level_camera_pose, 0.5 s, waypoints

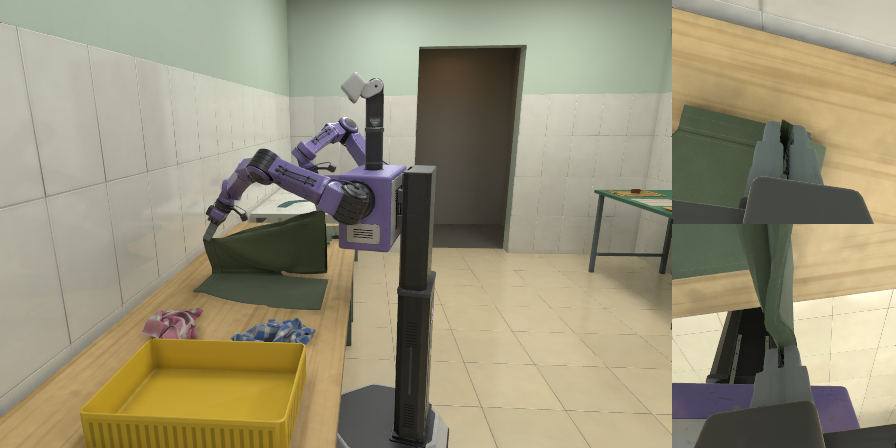R -63 328 1592, 27 96 -1, 2 0 100, 3. L -496 441 1605, -50 87 0, 1 1 100, 8. Base. Camera 616, 0 24 97, 100 1 0
R484582648527596499502500600003 L376610651450587500501501600008 B500500500

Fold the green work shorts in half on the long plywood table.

R488582654527596496512500599004 L380611668450586506512500599006 B500500543
